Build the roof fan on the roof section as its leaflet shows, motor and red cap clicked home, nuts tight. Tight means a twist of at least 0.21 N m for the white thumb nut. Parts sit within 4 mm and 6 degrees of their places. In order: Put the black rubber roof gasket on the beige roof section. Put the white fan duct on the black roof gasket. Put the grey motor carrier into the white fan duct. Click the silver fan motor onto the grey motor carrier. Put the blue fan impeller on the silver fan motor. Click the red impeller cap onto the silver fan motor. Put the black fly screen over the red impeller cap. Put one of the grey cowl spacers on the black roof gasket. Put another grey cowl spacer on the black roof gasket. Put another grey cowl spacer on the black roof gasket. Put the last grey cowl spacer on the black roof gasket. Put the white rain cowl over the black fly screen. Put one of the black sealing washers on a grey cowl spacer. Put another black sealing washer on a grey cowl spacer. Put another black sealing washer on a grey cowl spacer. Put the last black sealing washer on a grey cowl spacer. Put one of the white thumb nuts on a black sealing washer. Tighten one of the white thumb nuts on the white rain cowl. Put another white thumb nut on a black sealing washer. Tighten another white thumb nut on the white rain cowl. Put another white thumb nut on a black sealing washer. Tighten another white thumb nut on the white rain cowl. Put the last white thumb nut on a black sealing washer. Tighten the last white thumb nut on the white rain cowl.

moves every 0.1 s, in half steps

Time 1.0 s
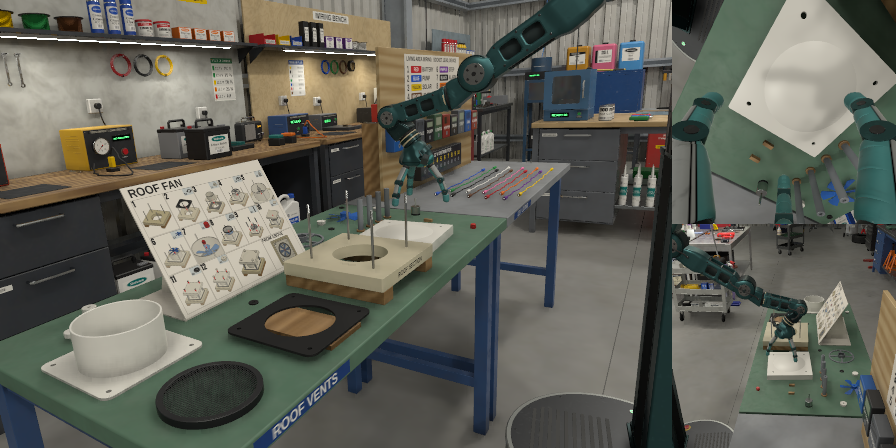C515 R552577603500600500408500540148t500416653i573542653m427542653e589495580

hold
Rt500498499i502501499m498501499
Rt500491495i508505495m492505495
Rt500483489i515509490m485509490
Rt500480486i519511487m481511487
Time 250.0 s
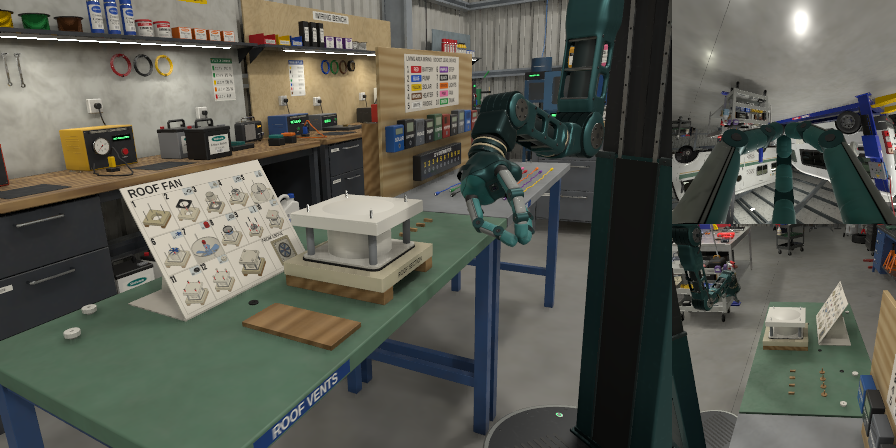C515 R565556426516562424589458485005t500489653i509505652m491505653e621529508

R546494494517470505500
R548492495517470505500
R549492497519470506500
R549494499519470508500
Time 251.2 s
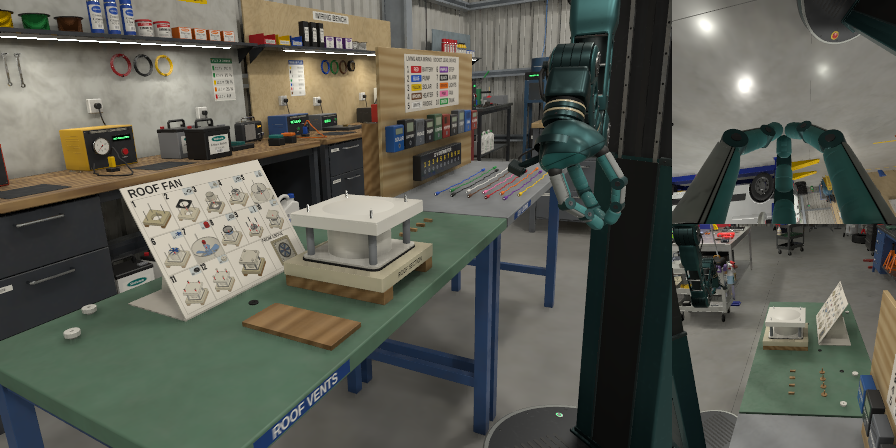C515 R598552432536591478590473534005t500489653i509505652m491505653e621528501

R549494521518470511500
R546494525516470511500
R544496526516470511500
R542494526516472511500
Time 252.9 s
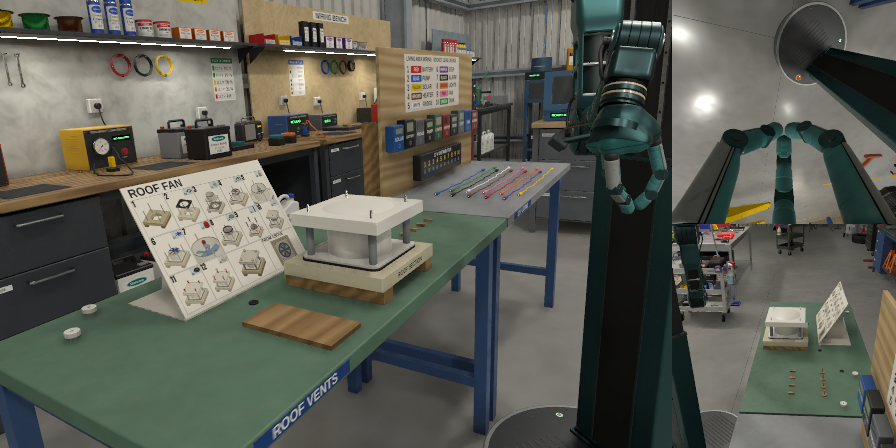C515 R614549442525597508577475559005t500489653i509505652m491505653e626527500

hold
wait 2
B500500495
B500500482
R498500502 B500500465
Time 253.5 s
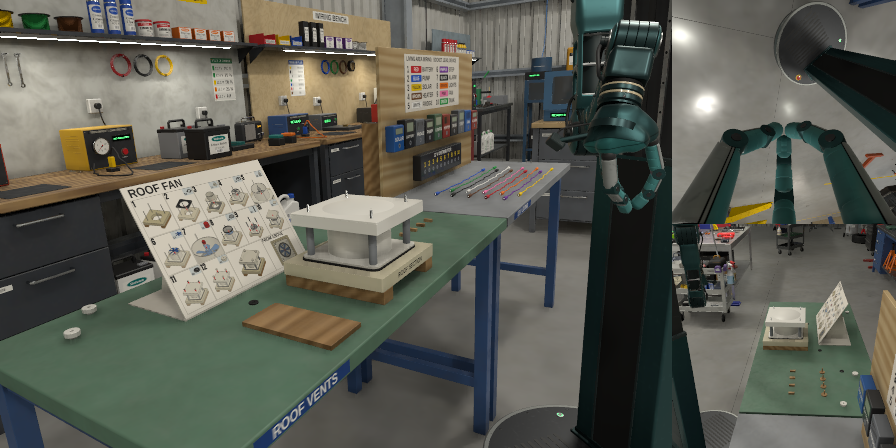C515 R612549443525597508578475557005t500489653i509505652m491505653e626527500

B500500450
B500500439
B500500434
B500500434
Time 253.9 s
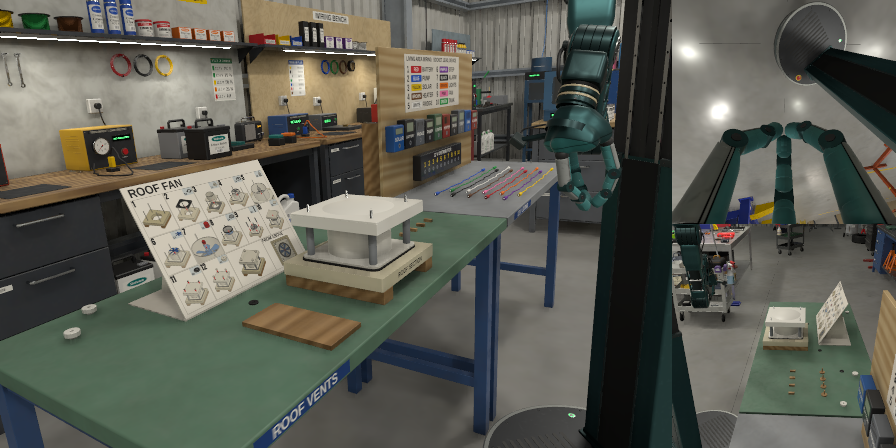C515 R598549450526597503587475543005t500489653i509505652m491505653e622527505

B500500440
B500500450
B500500465
B500500482
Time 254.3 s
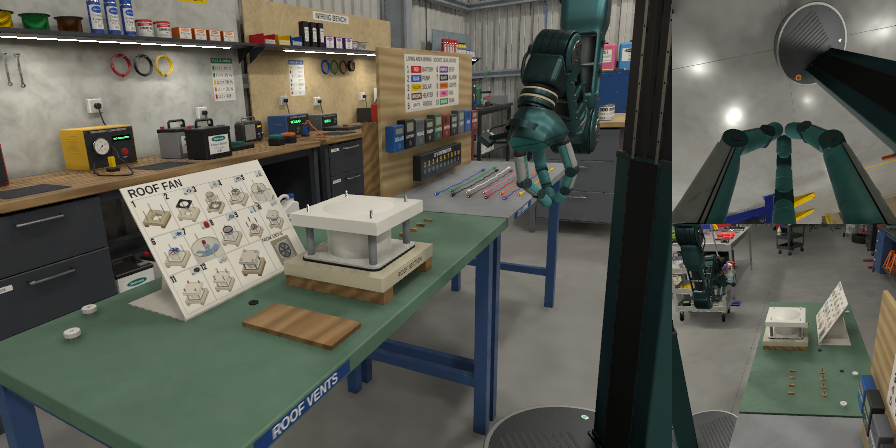C515 R589549459526597499592475530005t500489653i509505652m491505653e620527509

B501500491
R502500498 B502500486
B505500471
R498500502 B507500456
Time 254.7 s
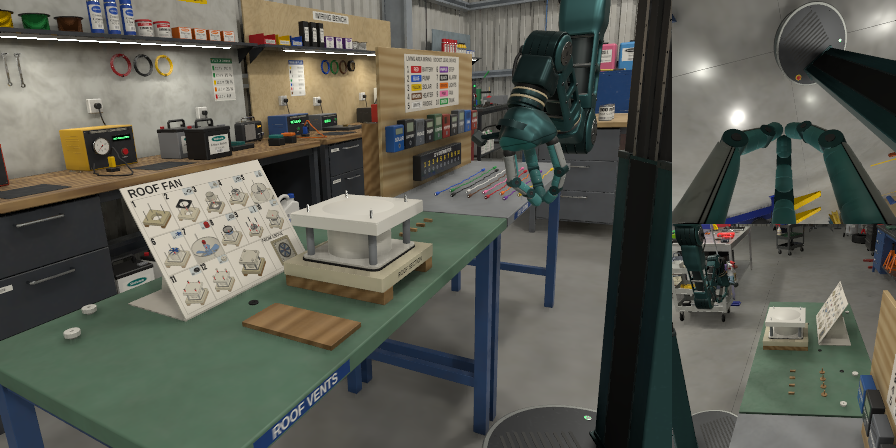C515 R584549462526597498594475524005t500489653i509505652m491505653e618527511

B509500444
B510499436
B512499430
B512499429
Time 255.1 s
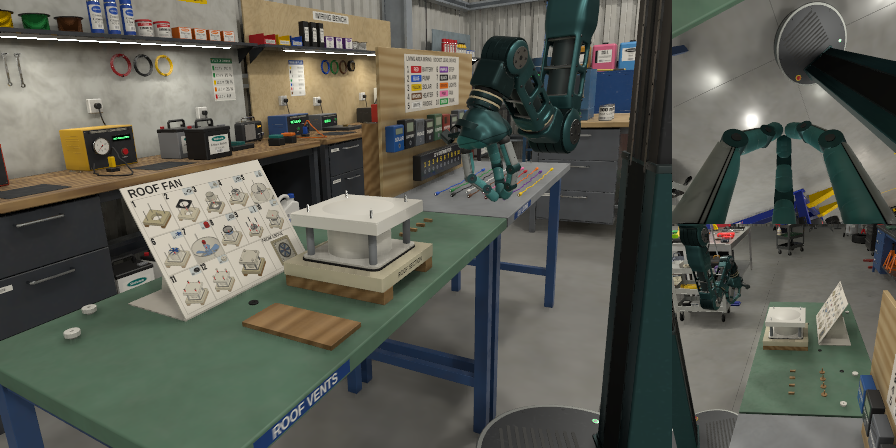C515 R569549476525597493597475506005t500489653i509505652m491505653e612527517

B512499430
B511499434
B509499441
B508499452
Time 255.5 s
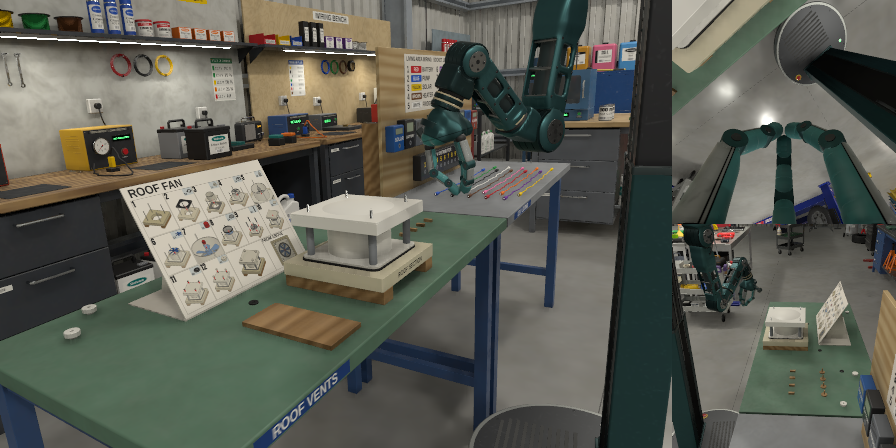C515 R557549494523597488596475486005t500489653i509505652m491505653e607527525

B506500465
B503500479
B502500492
R503500496 B508500500
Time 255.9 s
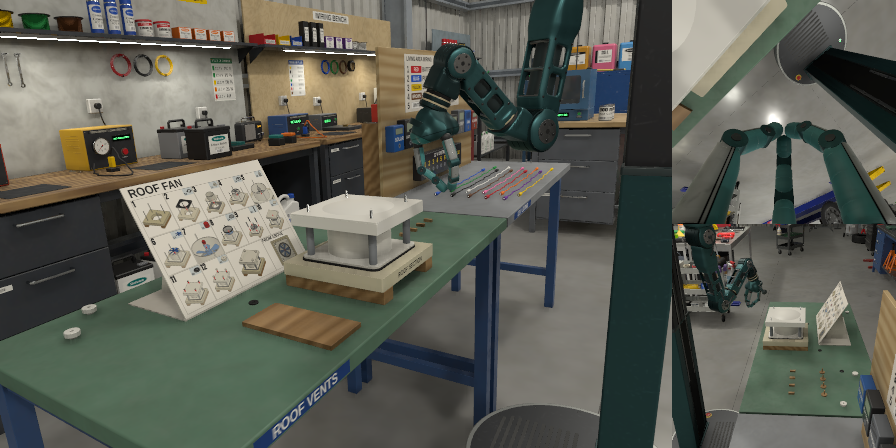C515 R553549501522597486595475479005t500489653i509505652m491505653e606527529

B519500502
B530500501
B541500501
B550500501
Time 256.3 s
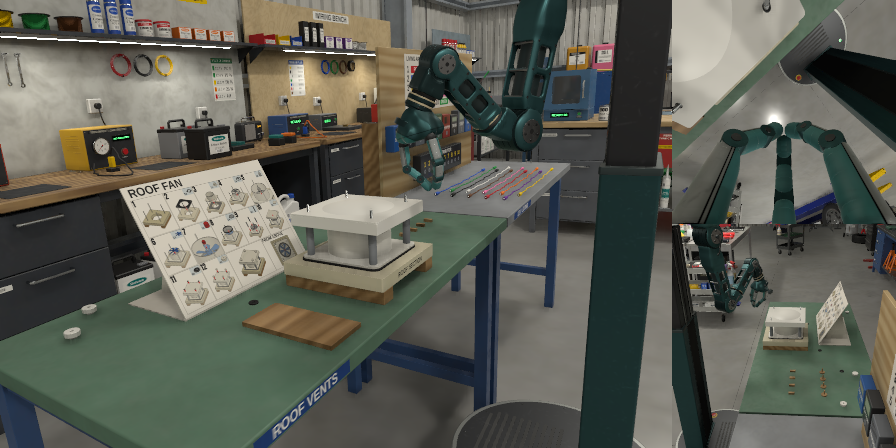C515 R544549507522597487595476479005t500489653i509505652m491505653e595527535

B557500502
B561500502
B564500501
B564500501
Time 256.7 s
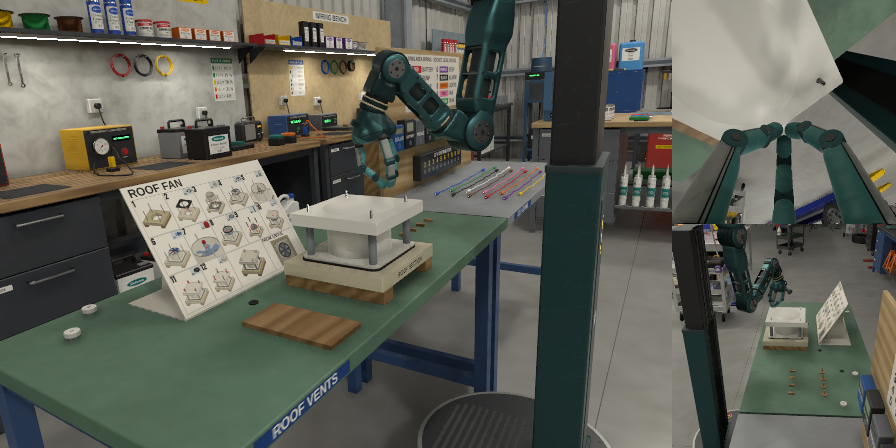C515 R520549520522597486595475479005t500489653i509505652m491505653e572527548

B563500501
B558500500
B552500500
B544500500
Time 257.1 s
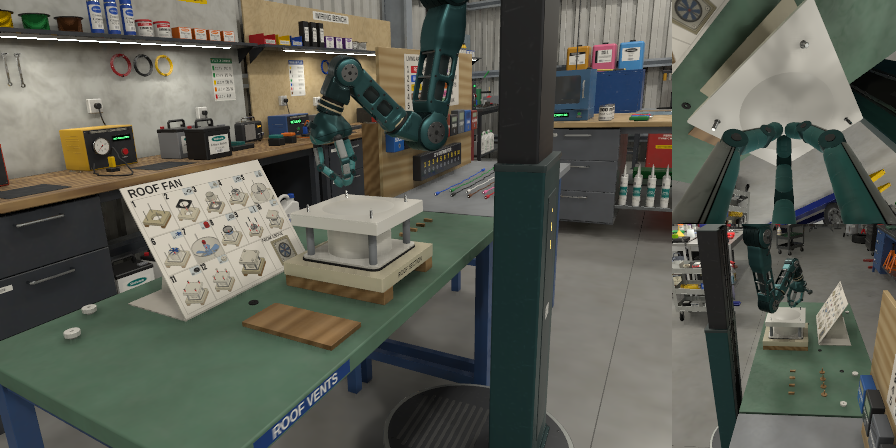C515 R497549534522596486595475480005t500489653i509505652m491505653e550527561

R505498497 B535500501
B524500500
B512500500
hold
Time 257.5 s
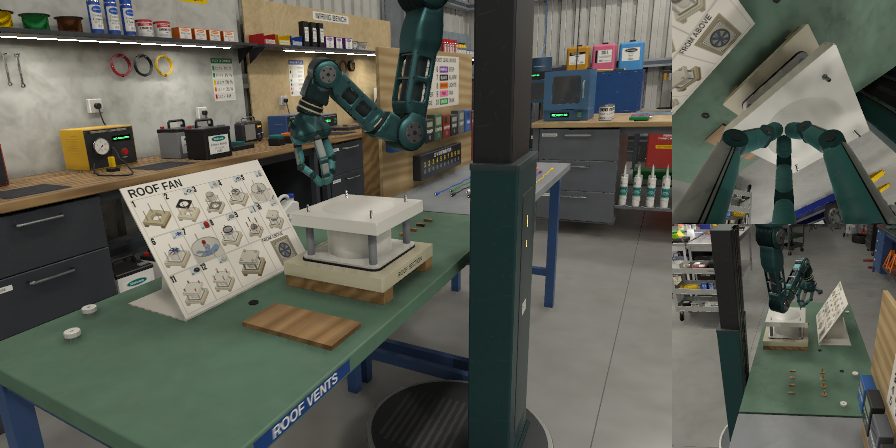C515 R487549539523596486595475480005t500489653i509505652m491505653e540527567

hold
hold
hold
hold
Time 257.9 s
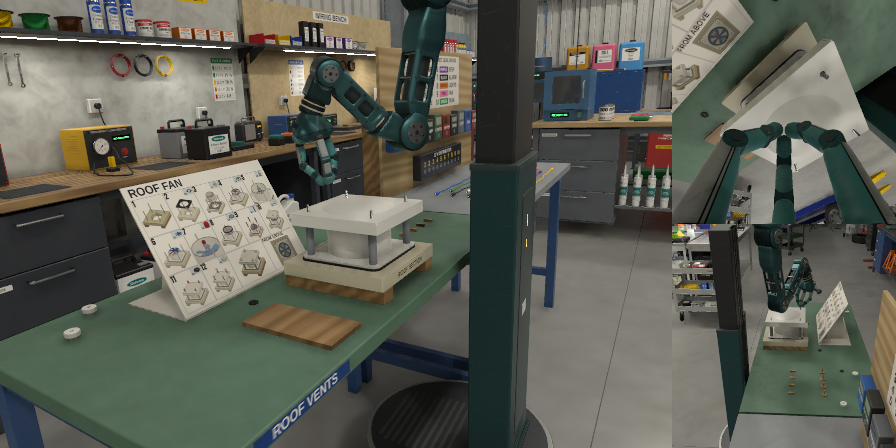C515 R489549539522597487595476480005t500489653i509505652m491505653e541527567

hold
hold
hold
R502500502
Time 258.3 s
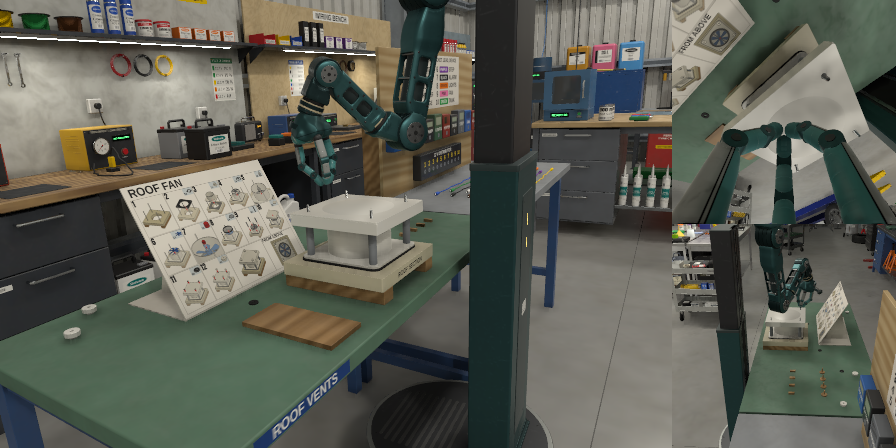C515 R488549539522597486595475480005t500489653i509505652m491505653e541527567

R493504517500506500500
R484510534500514500500
R478518553500522500500
R478522565500526500500
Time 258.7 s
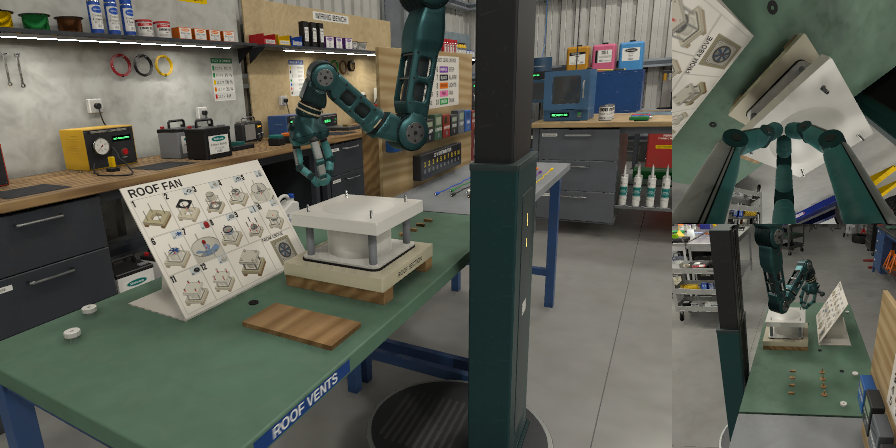C515 R485551546521597484592475470005t500489653i509505652m491505653e541528569

R483520560500524500500
R489520549502520502500
R490530541502518502500
R491546539500516500500
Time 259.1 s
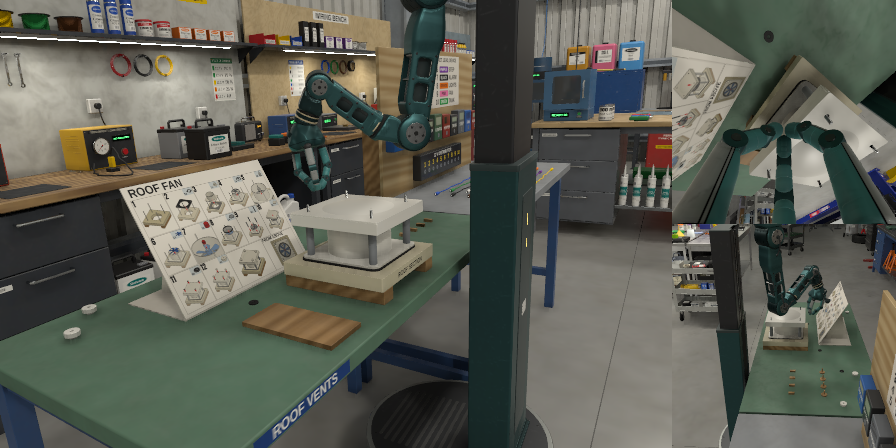C515 R482556556518597481587476457005t500489653i509505652m491505653e544528572

R494566544500516500500
R495582548502518500500
R497588550502520500500
R497588550502520502500
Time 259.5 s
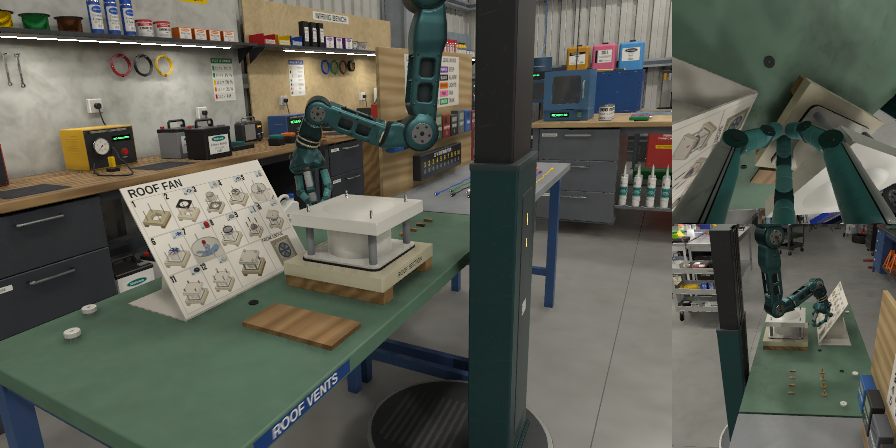C515 R481571566516596479580475446005t500489653i509505652m491505653e550529574

R500582547502518502500
R501574541502516502500
R500556531502512502500
R502538521502508502500
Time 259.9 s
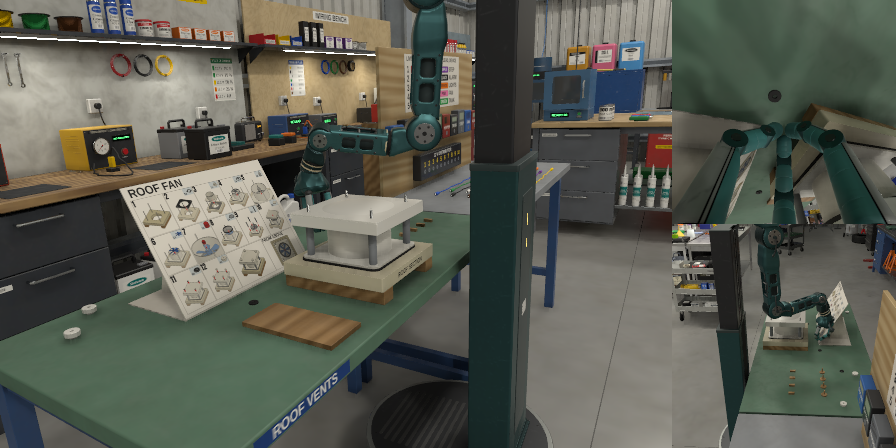C515 R481589576512596477572475435005t500489653i509505652m491505653e552529574

R502518511
hold
hold
R500500500500500500500
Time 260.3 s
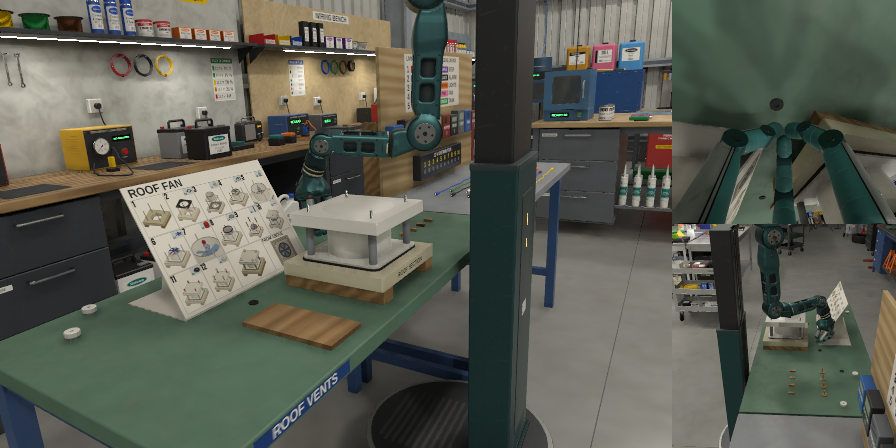C515 R481592578511597477571476434005t500489653i509505652m491505653e553529574

hold
R500508500
R504520501
R508532503
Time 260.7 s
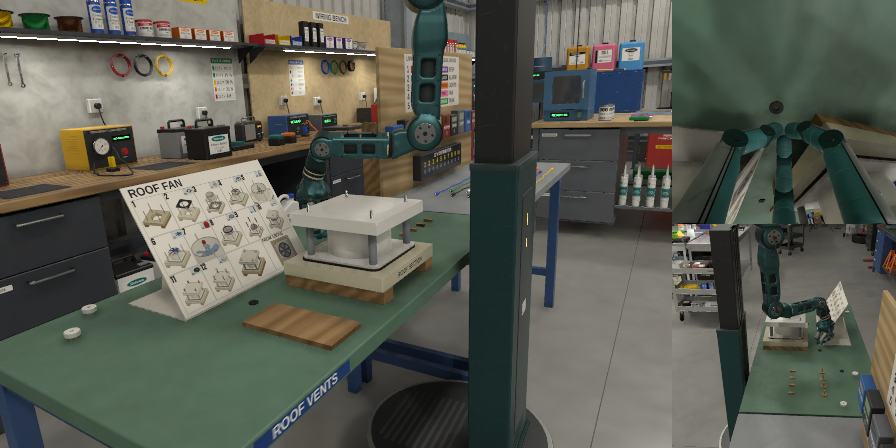C515 R481594578512597477571476434005t500489653i509505652m491505653e553529574

R509538504
R508534501
R504526501
R502522500
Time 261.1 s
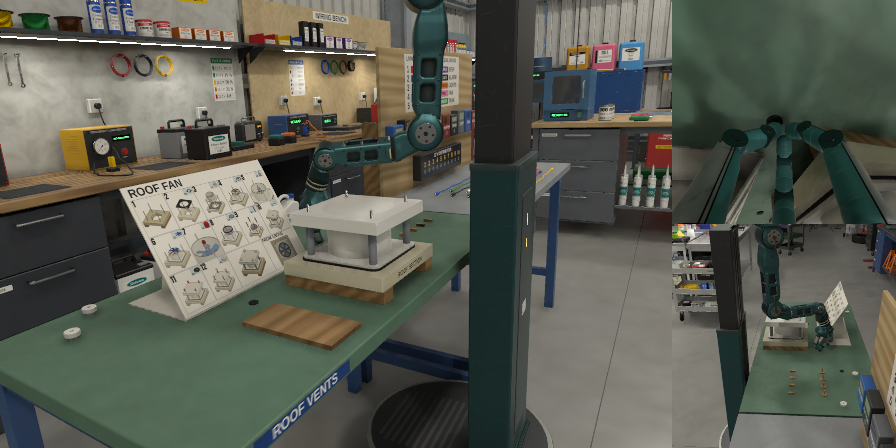C515 R483602578512597477571476434005t500489653i509505652m491505653e553529574

R500518500
R500512500
R502510498t500497501
hold
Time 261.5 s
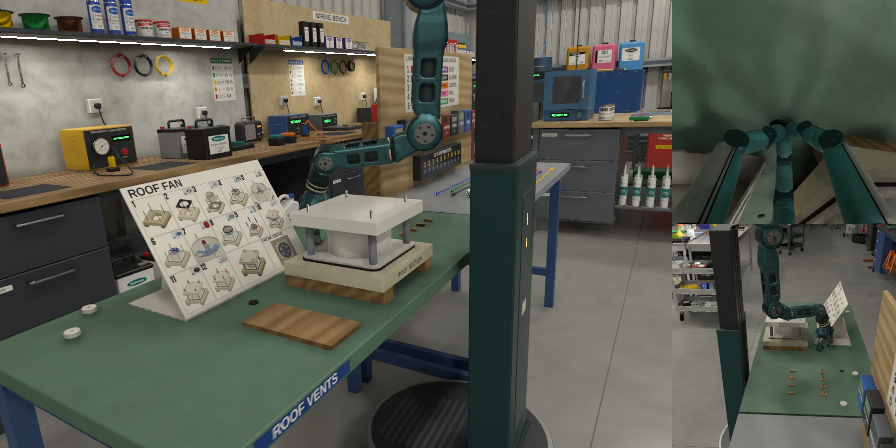C515 R482603579511597477571477434002t500493651i509505652m491505653e553529574

R505508497t500495502
Rt500494503
R502508502t500493503
R498508512t500493504
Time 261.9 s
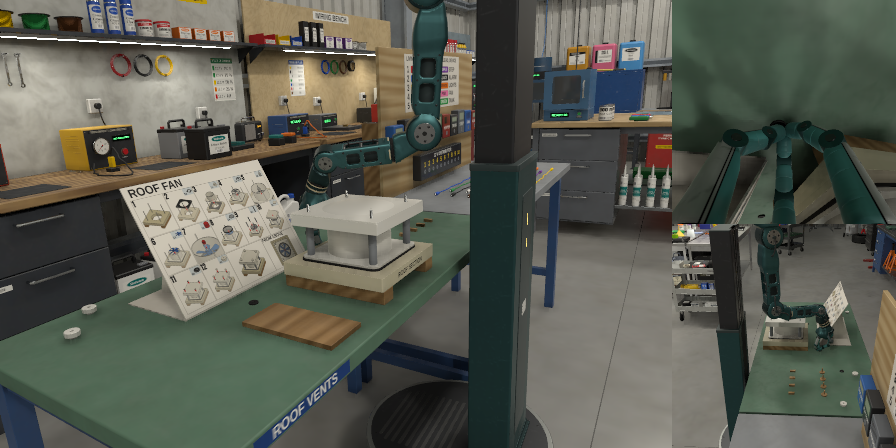C515 R482603579511597477571476434002t500494650i509505652m490506653e553529574

R492506521t500491504
R489506526t500490505
R490498523t500489506
R494486513t500488506
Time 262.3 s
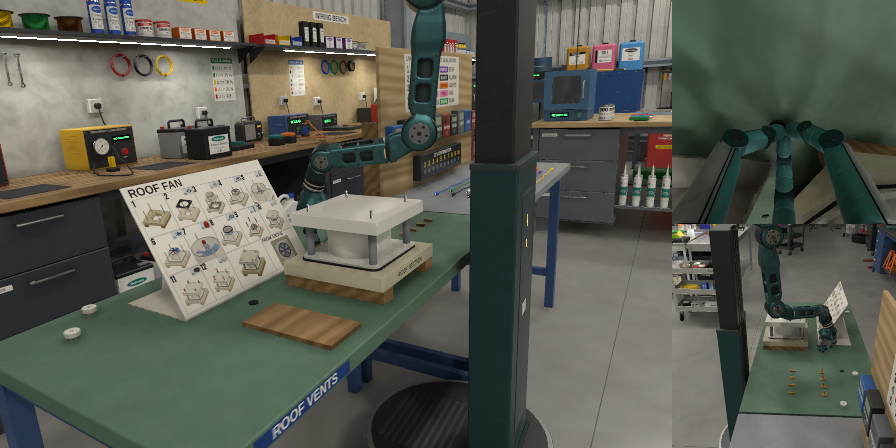C515 R480603583512597477571476434005t500490652i509505652m490506653e550529575

R493472507t500489505
R492458501
R490456498t500503498
R492462497t500507497
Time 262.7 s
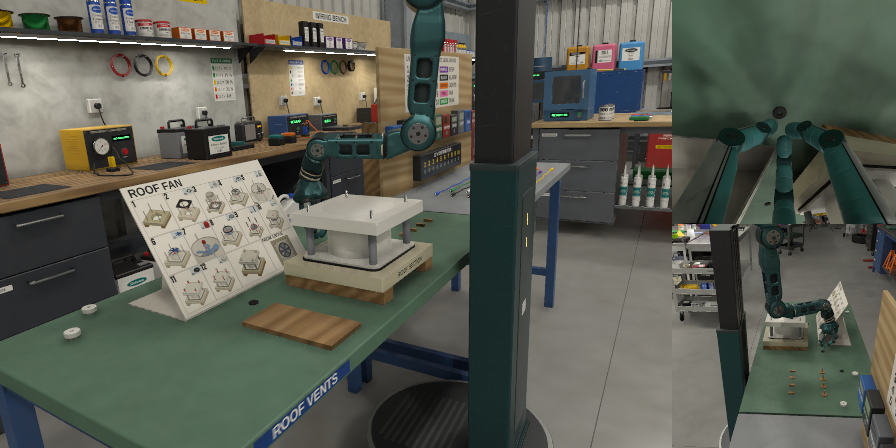C515 R479595584511597477571476434010t500482655i509505652m490506653e550529575

R494474499
hold
hold
hold
Rt500497501i503502501m497502501
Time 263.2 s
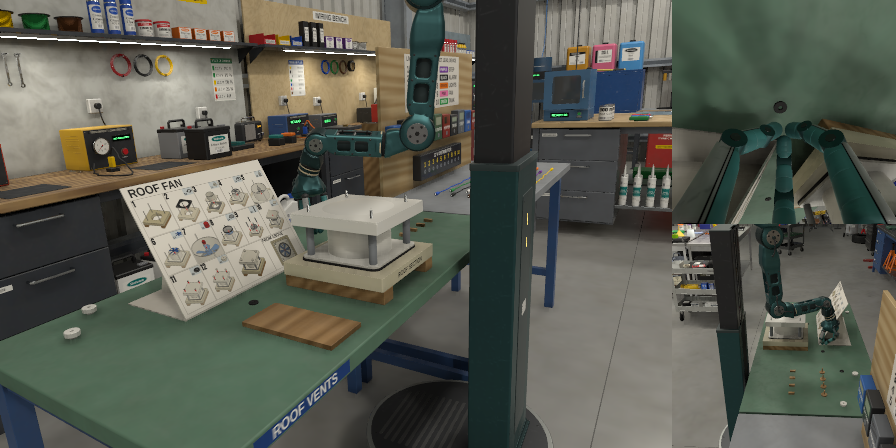C515 R478592584512597477571476434006t500489653i509505652m490506653e549529575

Rt500479506i519511506m482510506
Rt500456506i541524506m459524506
Rt500442501i554531500m446531500
Rt500451496i547527495m452527495
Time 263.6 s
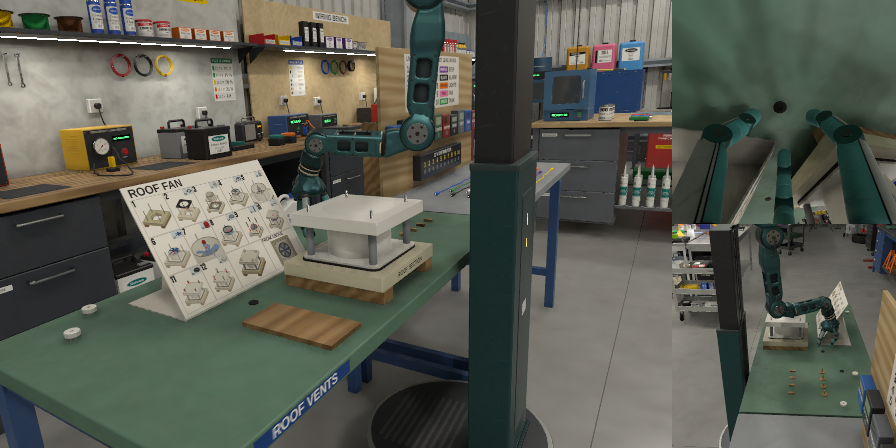C515 R478592584512597477571476434085t500448659i543525659m456525660e549529575

Rt500469493i530517493m471517493
Rt500484495
hold
hold
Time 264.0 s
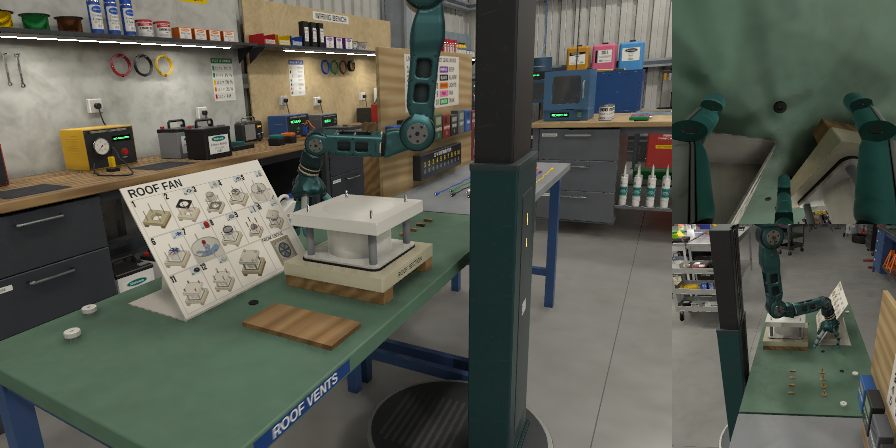C515 R478592584512597477571476434148t500416653i572542653m428542653e549529575

hold
hold
R500480500t500501500
R500460500t500504500i498499500m502499500
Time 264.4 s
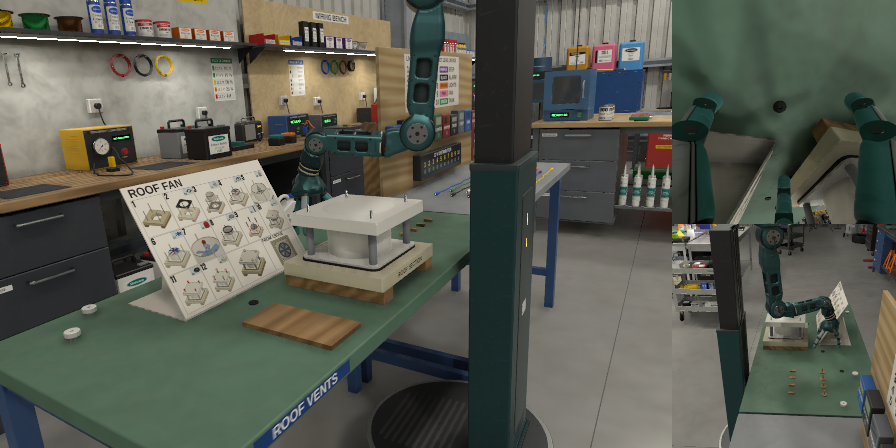C515 R478590584512597477571476434148t500415652i573542653m427542653e549529575

R504456503500504500500t500510500i493496500m507496500
R507466507500508500500t500512500i490494500m510494500
R510478514502512498500t500510500i490494500m509495500
R514488521504516499500t500507500i491495500m509495500
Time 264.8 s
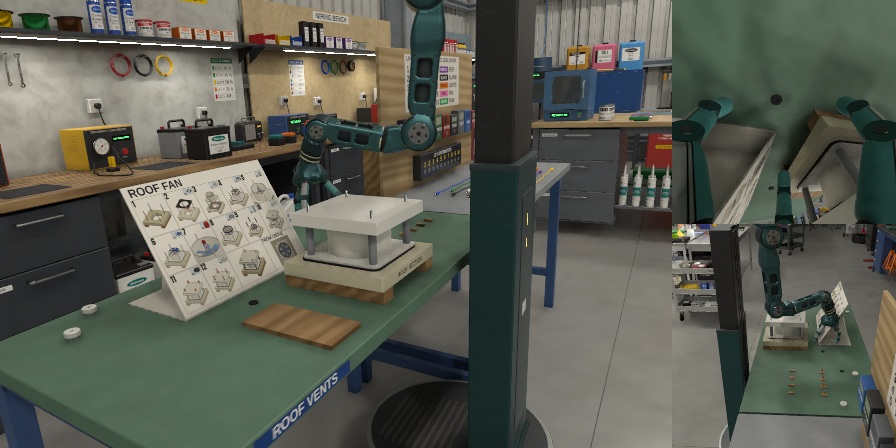C515 R479583585510597477568476431132t500426653i565537653m436537653e550529575

R518498526504520501500t500505500i491495500m509495500
R521506528506524501500t500505500i490494500m509495500
R523510531506526499500t500506500i490495500m509495500
R521512530506526499500t500507500i490494500m509495500
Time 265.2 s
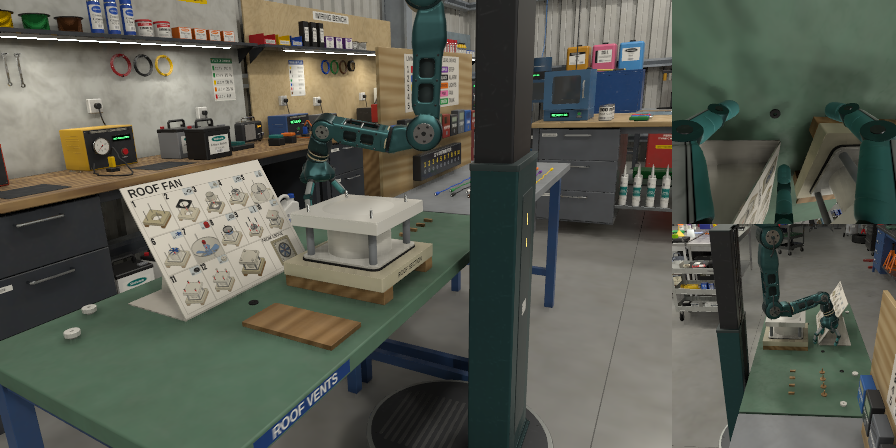C515 R484583591506598480554479418108t500435653i552530653m447531653e554529574

R521514530506528499500t500508500i490494500m509495500
R521516532506528499500t500508500i490494500m509495500
R518516536506530499500t500508500i490494497m510494499
R513516539508532499500t500508500i490494491m510494494
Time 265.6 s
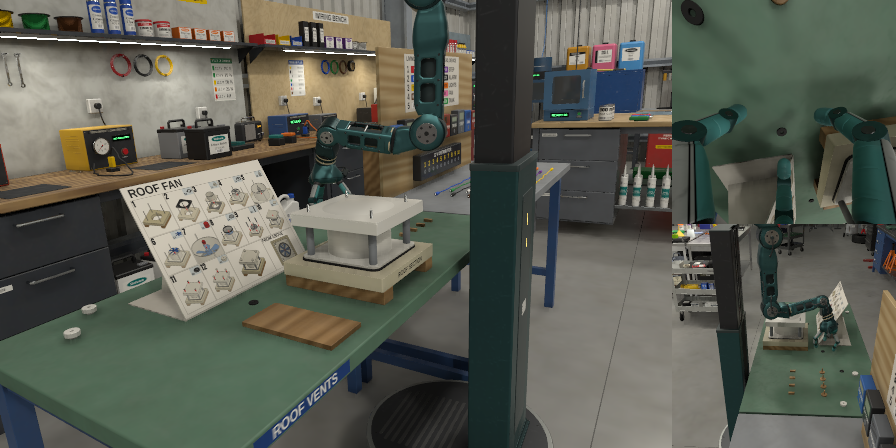C515 R488587599502598483535483408084t500444653i540523652m458524653e556529574

R510514536508530499500t500508500i490494488m510494490
R506512534506526499500t500510499i490494487m510494486
R502512531506524499500t500512493i490494492m510494489
R501510529506522499500t500512489i492495495m509495493
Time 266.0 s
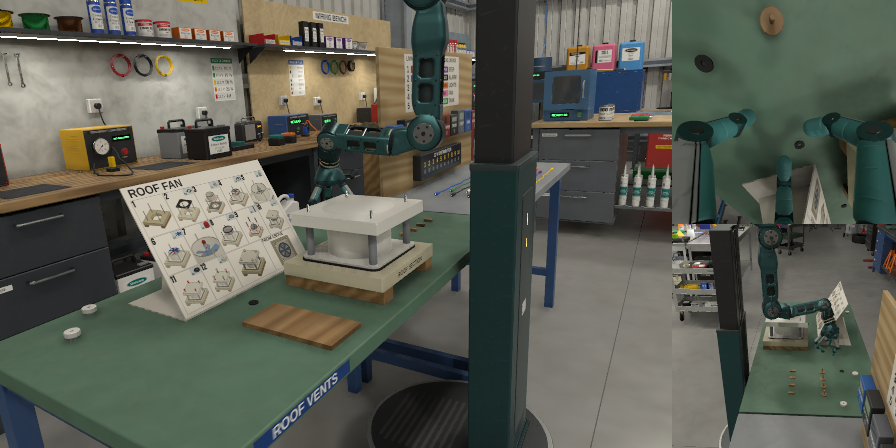C515 R489590607500599487514488402055t500456651i527516638m472516639e554529574

R501510529504520499500t500512486i498499498m503498497
R500510531504518499500t500511490i498499499m503499499
R498510532504520499500t500509494i499499500m502499500
R496510532504520499500t500506498
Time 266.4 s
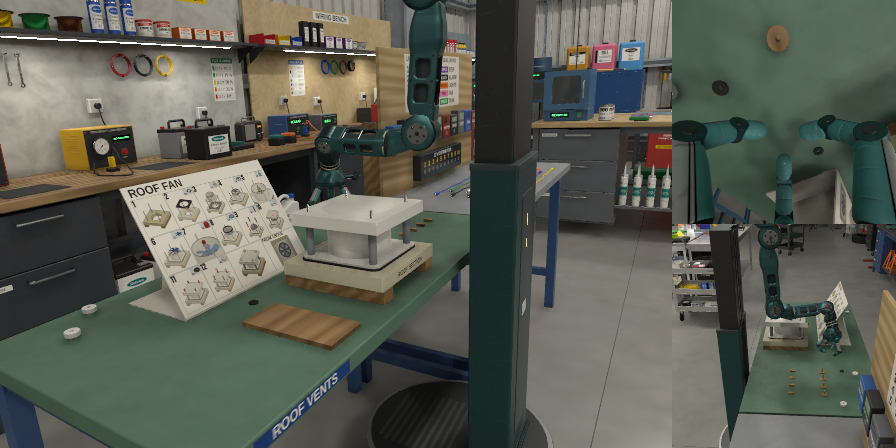C515 R489592613499600490499490400039t500471637i523513636m476514637e551529576

R496508534506518499500t500497503i495497497m506497497
R496508534506518499500t500493503i499500500m501499500
R495510536504520499500t500500499
R497510538504520499500t500505497
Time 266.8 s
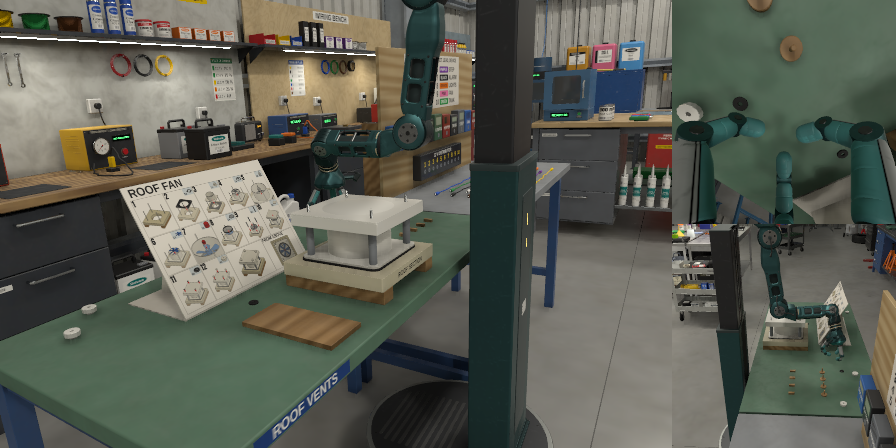C515 R488594621498600494484494401037t500468639i521512636m479512636e546528579

R497510540505520497500
R496510542505522497500
R494510542504520499500
R497512540504518499500t500501500
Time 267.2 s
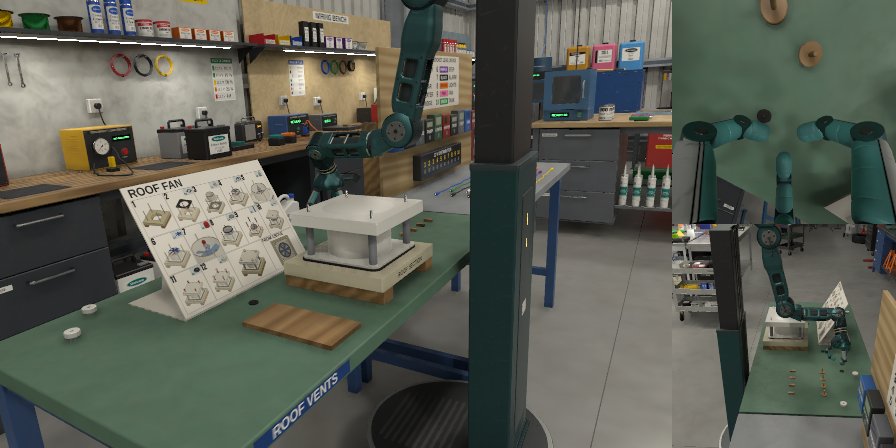C515 R488597630499600497469497405034t500474636i522512636m478513637e539527583

R498512534504516499500
R499508528504514499500
R499504516
hold
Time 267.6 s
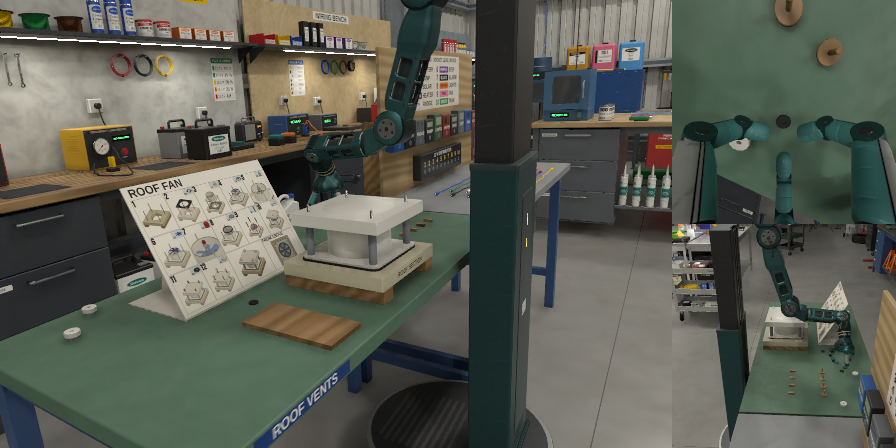C515 R487598636500600500460500408034t500475636i522512636m478513637e535526587

R500500500
hold
R500502500
R502514500
R502526500
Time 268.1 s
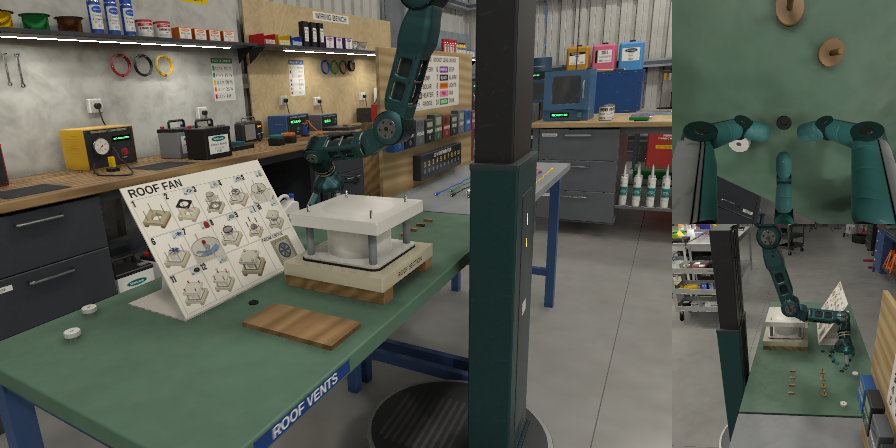C515 R487600636500600500460500408034t500475636i522512636m478513637e535526587

R502532500
R500532500
R500530500
R500524500
